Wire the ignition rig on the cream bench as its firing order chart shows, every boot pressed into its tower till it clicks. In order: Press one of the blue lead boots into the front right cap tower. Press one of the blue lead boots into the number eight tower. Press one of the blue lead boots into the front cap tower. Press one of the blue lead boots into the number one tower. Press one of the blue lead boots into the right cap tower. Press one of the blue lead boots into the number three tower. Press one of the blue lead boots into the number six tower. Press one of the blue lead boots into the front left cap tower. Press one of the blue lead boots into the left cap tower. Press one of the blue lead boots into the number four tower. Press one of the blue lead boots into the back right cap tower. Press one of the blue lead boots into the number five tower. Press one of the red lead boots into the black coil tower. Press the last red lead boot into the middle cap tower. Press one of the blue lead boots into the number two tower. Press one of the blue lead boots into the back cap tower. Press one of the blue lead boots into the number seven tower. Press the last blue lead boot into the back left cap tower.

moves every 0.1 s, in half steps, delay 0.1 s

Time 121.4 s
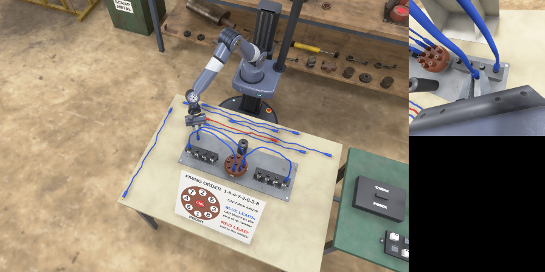C561 R485843434508577436401500488015e528749521

R493520458496520500500
R498522476
R500514491
hold
R501498502
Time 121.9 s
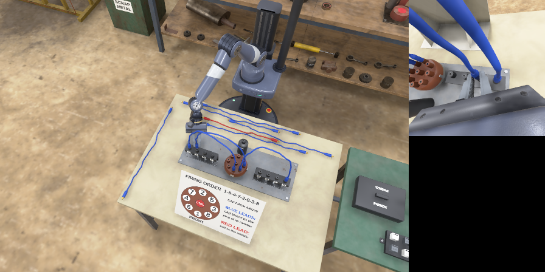C561 R484848425500575434400500499015e528753515

hold
hold
hold
R500506500
R499514498
R499516498
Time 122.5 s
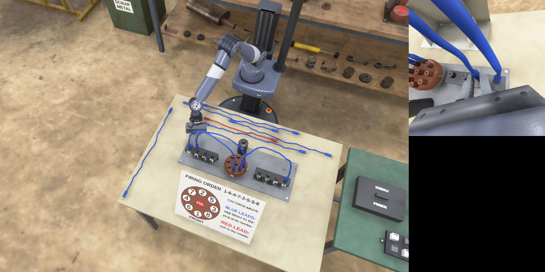C561 R484849425501575434400500499015e528754515

R500512500
R499512503
R502512504
hold
R501504502
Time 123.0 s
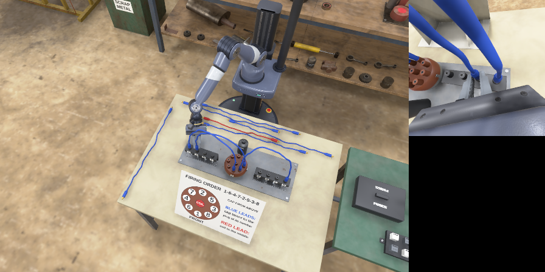C561 R483852425500575433400500499015e527755513

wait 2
R501514502
R501524502
R501526502
R501528502
R501526502
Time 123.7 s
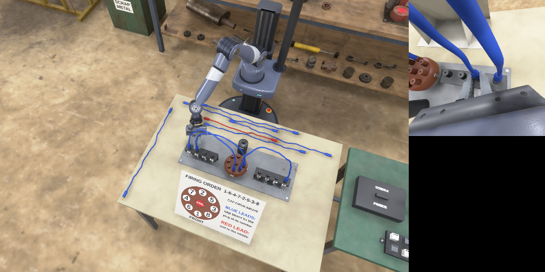C561 R483854425500574433400500499015e526757513

R501522502
R501514502
R501504502
R501500502
R501496502
